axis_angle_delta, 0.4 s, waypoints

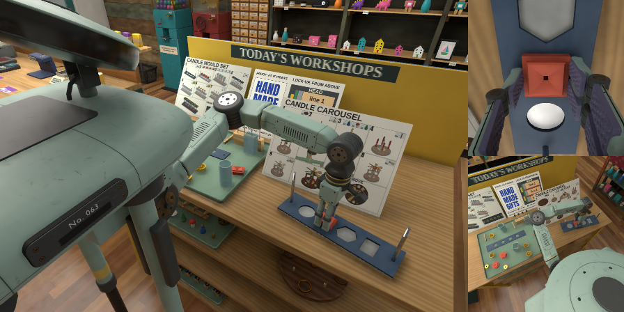R 513 -404 35, 0 0 -100, -96 26 0, 48. Base. Camera -120 -442 652, 72 40 -56, 48 -88 -2

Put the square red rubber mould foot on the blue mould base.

position: 0.0 0.0 0.0; gripper: 6.8
